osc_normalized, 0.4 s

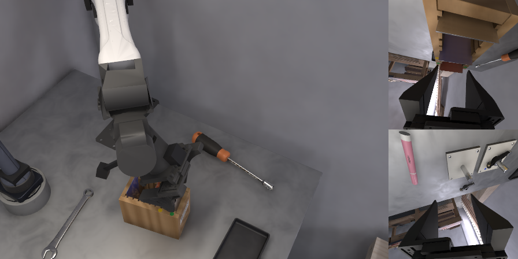R 327 -325 121, 50 25 -83, -15 97 20, 75. L 318 110 109, 60 14 -79, -18 98 3, 64. Camera 544 -236 766, -31 58 -75, 87 49 1

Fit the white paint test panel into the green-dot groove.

[0.000, 0.000, 0.000, 0.000, 0.000, 0.000, -1.00, -0.110, 0.094, 0.327, -0.033, -0.025, 0.006, -0.70]
